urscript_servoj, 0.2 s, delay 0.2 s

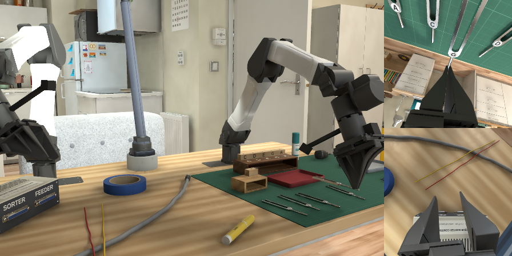R joints -29 -15 128 55 54 92, 337 -301 919, 44 42 -79, 84 -50 20, 42. L joints -5 34 77 40 88 8, 557 333 833, 48 0 -88, -19 98 -10, 3. Camera 1157 -343 1083, -90 41 -14, 41 91 -1
servoj([-0.5117, -0.2664, 2.2307, 0.9608, 0.9496, 1.6050]) # right
rq_move(112) # right
servoj([-0.0921, 0.6014, 1.3460, 0.6933, 1.5290, 0.1337]) # left
rq_move(245) # left

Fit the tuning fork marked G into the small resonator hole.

servoj([-0.2068, -0.3178, 2.1714, 0.8375, 1.0336, 1.2823]) # right
servoj([-0.1553, 0.6027, 1.2225, 0.8680, 1.3123, 0.2613]) # left
rq_move(255) # left
